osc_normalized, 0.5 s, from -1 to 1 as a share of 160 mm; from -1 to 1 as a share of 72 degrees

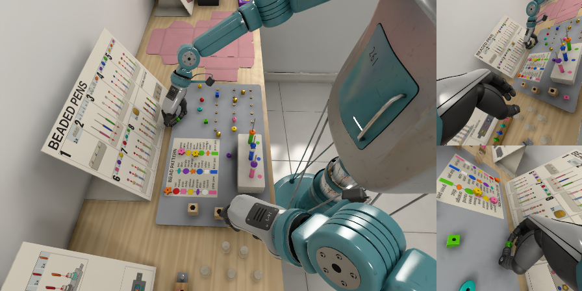R 602 -127 5, 0 0 -100, 60 80 0, 5, tips 18 31 106, 18 59 107, 6 43 72. L 392 280 212, 0 0 -100, -86 50 0, 20, tips 15 -29 125, 24 -64 125, 7 -65 126. Base. Camera 438 398 660, 2 -55 -84, -100 -3 -1

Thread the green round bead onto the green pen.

[-0.002, 0.004, 0.055, 0.000, 0.000, 0.000, 0.93, 0.000, 0.000, 0.000, 0.000, 0.000, 0.000, 0.001, 0.000, -0.007, 0.000, 0.000, 0.000, 0.000, 0.000, 0.000, 0.58, 0.000, 0.000, 0.000, 0.000, 0.000, 0.000, 0.000, 0.000, 0.000, 0.000, 0.000, 0.000]
